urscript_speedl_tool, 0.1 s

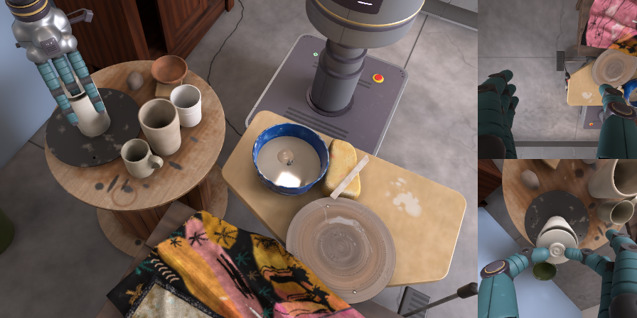R -458 862 729, 2 100 -3, 50 -3 -86, 32, tips 0 -33 208, 37 124 232, 0 27 211, -37 125 232. L 613 721 102, 0 100 0, -88 0 47, 202, tips 0 120 232, 37 -117 234, 0 -117 234, -37 -117 234. Camera 1640, 1 87 49, 100 -1 0

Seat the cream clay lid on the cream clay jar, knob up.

speedl(in_tool([0.000, 0.000, 0.000, 0.00, 0.00, 0.00]), a=5) # right
rq_move(233) # right
set_thumb([0.000, 0.000, 0.000]) # right
set_index([0.000, 0.000, 0.000]) # right
set_middle([0.000, 0.000, 0.000]) # right
set_ring([0.000, 0.000, 0.000]) # right
speedl(in_tool([0.000, 0.000, 0.000, 0.00, 0.00, 0.00]), a=5) # left
rq_move(0) # left
set_thumb([0.000, 0.000, 0.000]) # left
set_index([0.000, 0.000, 0.000]) # left
set_middle([0.000, 0.000, 0.000]) # left
set_ring([0.000, 0.000, 0.000]) # left
